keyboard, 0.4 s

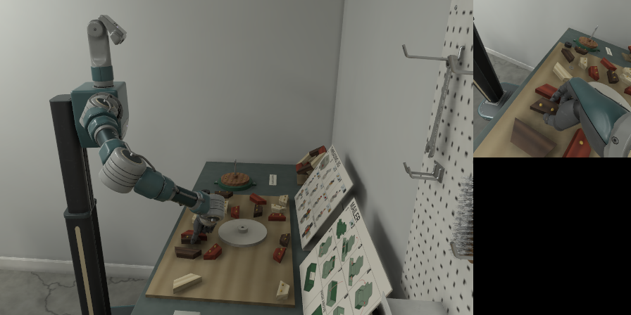R -152 745 1187, -37 93 2, 7 0 100, 13, tips 15 27 124, 15 66 125, 7 43 69, -10 40 61, -21 40 55. Base. Camera 1648, 0 35 94, 100 0 0

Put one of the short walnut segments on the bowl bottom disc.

> d10 r32 w64 e10 x13 middle 0 0 -5 ring 0 0 -3 little -1 1 -2
